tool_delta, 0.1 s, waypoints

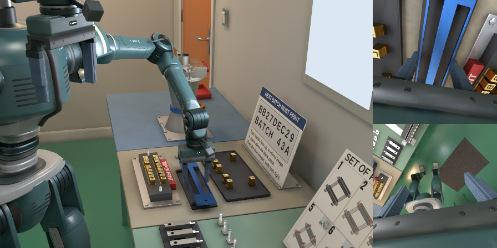R -202 229 736, 0 100 0, -46 0 -89, 110. L 35 716 1280, 0 100 0, -98 0 -20, 59. Base. Camera 749, 0 38 93, 100 0 0

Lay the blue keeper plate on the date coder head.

R500500501 L500501488500500500490 B501500500
